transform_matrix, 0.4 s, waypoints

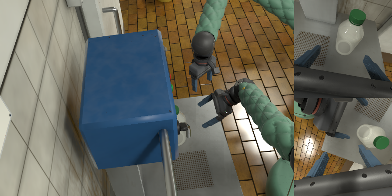R 697 -80 293, 0 0 -100, 81 59 0, 78. L 705 -2 182, 78 -3 -63, -4 -100 0, 110. Camera 911 883 1263, 2 -69 -73, -99 8 -10
right matrix: -0.593 0.805 -0.003 0.697 0.805 0.593 -0.002 -0.080 0.001 -0.003 -1.000 0.293; gripper: 0.078
left matrix: 0.627 -0.035 0.778 0.705 -0.019 -0.999 -0.031 -0.002 0.779 0.005 -0.627 0.182; gripper: 0.110

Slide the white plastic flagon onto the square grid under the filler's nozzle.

right matrix: -0.400 0.916 -0.005 0.704 0.916 0.400 -0.002 -0.070 0.000 -0.005 -1.000 0.281
left matrix: 0.396 -0.051 0.917 0.724 -0.020 -0.999 -0.047 -0.028 0.918 0.000 -0.396 0.153
